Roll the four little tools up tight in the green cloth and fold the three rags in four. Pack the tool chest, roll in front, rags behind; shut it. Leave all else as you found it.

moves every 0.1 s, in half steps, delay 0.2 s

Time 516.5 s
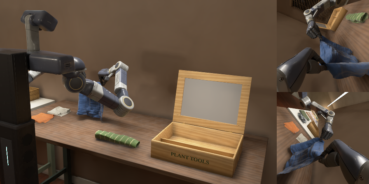C514 R437604721484583554418459539000t515538625i517552626m506545563r490543556l478542551e478614623 L400608746543584534413527542000t514461626i516448626m506456563r490457557l478458551e299609711

R479486470 L474476470498500496500
R478490468 L475480465497500497500
R479492467499500499500 L475484463497500497500e478502485
R480494465 L475488463
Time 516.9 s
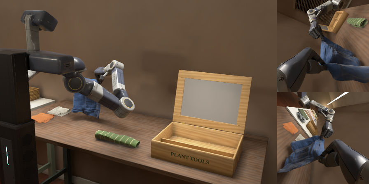C514 R432601715487581557418459540000t515538625i517552626m506545563r490543556l478542551e479614619 L394603740545583533414530541000t514461626i516448626m506456563r490457557l478458551e294610709

R480496462499500499500 L476490461499500499500
R480498462 L476494458496502499500
R480500462e504504481 L477498457
R480500462499500499500e504504481 L477500457
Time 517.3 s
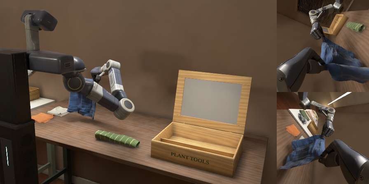C514 R428600708488582556418460541000t515538625i517552626m506545563r490543556l478542551e479615616 L389600732546583532414532541000t514461626i516448626m506456563r490457557l478458551e290612705

R480498462e501504484 L476500456497500500500
R479498461 L476500456
R479500461 L477498457497502500500
R480500462499502499500 L477498457497502497500e484510476
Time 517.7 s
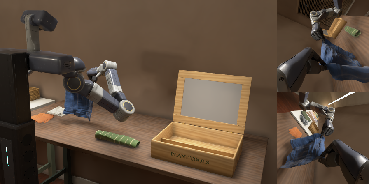C514 R424600700489582556418461541000t515538625i517552626m506545563r490543556l478542551e479616612 L384600723546584530415533540000t514461626i516448626m506456563r490457557l478458551e286615700

R480500462 L477500457
R482498467 L479500461497502500500
R485498472 L482498467
R488498478 L486498474
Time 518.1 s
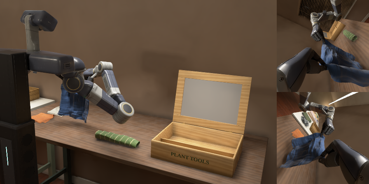C514 R419600692490583555418462542000t515538625i517552626m506545563r490543556l478542551e479618608 L379600714547583528415535541000t514461626i516448626m506456563r490457557l478458551e282618694

R491500483 L491500480
L495500490499500499500
R498500496 L498500496
R500498497
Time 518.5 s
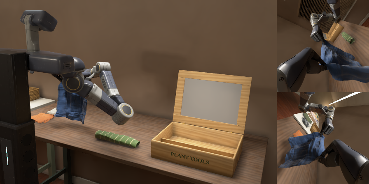C514 R417600689490583556418462542000t515538625i517552626m506545563r490543556l478542551e478619606 L376600709547584527415535541000t514461626i516448626m506456563r490457557l478458551e280620691

hold
hold
hold
hold
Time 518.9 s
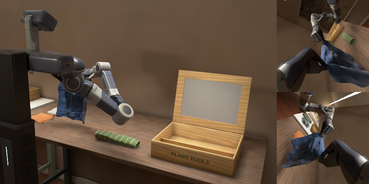C514 R417600688490583555418462542000t515538625i517552626m506545563r490543556l478542551e478619606 L376600709548584527416535540000t514461626i517448626m506456563r490457557l478458551e280620691

hold
hold
hold
R498508496500500497500 L498506496
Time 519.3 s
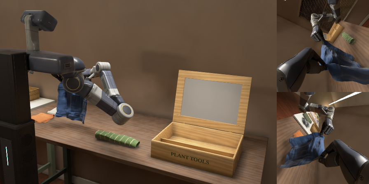C514 R417600688490583555418462542000t515538625i517552626m506545563r490543556l478542551e478619606 L376600709548584527416535540000t514461626i517448626m506456563r490457557l478458551e280620691

R500516494 L497514494
R500524492499502499500 L494524495
R500528492499502499500e488516478 L494530495
R501532496497502497500 L497532497
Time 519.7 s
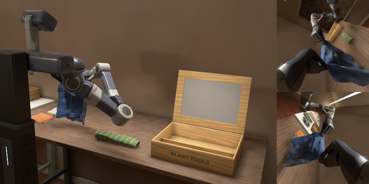C514 R417602688491583555417463542000t515538625i517552626m506545563r490543556l478542551e477620605 L376603709548584527416535540000t514461626i517448626m506456563r490457557l478458551e281622689

R504532501497502497500 L500532503500500503500e502516480
R509530511497502497500 L505532513499500504500e501506493
R509528520494502497500 L509528520499498504500
R511526524 L512524525499498504500
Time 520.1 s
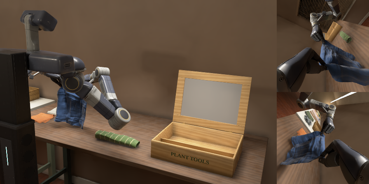C514 R418609688493584554418465544000t515538625i516552626m506545563r490543556l478542551e474624601 L376610709547584526415535541000t514461626i516448626m506456563r490457557l478458551e282627683

R514524526496500499500 L514522526499498504500
R515522528496502499500 L515522528497498506500
R514522526496502499500 L514522526
R514524526496502499500 L512524528499498504500
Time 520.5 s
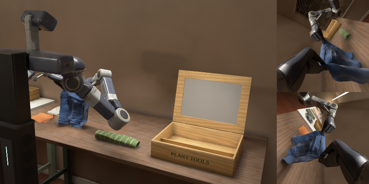C514 R421615694494586550417468546000t515538625i516552626m506545563r490543556l478542551e474625603 L379616715544586526414532539000t514461626i516448626m506456563r490457557l478458551e283627685

R514524526496502499500 L514524526499498504500
R512524525496502499500 L514524526
R512526525 L512524525500500503500
R512526525499500499500 L511526524
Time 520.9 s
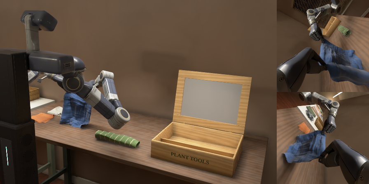C514 R424620699496588548418470548000t515538625i516552626m506545563r490543556l478542551e473625606 L381620720541588525412530538000t514461626i516448626m506456563r490457557l478458551e286627688

R513526524499500499500 L511526524500498503500
R513526524e502498510 L512526525e506496511
R512526525499502499500 L513526524
R512526525 L512526525500500503500t502484495
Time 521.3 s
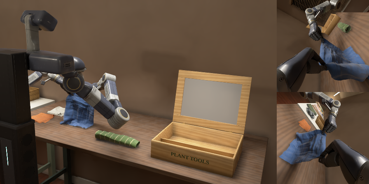C514 R427627706496589546418471549000t515538625i516552626m506545563r490543556l478542551e473626608 L385627727539589525412529537000t514461626i516448626m506456563r490457557l478458551e288627690

R513526524499500499500 L512526525t502485496
R512526522499500499500 L512526525500498503500
R513526524499502499500 L512526522
R512526525499502499500 L512526522
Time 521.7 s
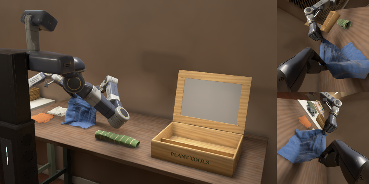C514 R430633712497590544418473550000t515538625i516552626m506545563r490543556l478542551e473625610 L388633733537589524411527537000t514461626i516448626m506456563r490457557l478458551e290627692

R512526525499500499500 L512526525500500503500
R513526524499500499500 L512526525
R513526524499502499500 L512526525500498503500
R511526524499502499500 L512526525
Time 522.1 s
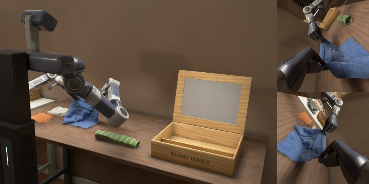C514 R432638717498590543418474551000t515538625i516552626m506545563r490543556l478542551e472626614 L390639738536590524410526536000t514461626i516448626m506456563r490457557l478458551e293627694

R511526524499500499500 L512526525
R513526524499500499500 L511526524500500503500
R513526524499502499500e501490520 L512526522e515490517
R512526525499502499500 L513526524500498503500e515490517
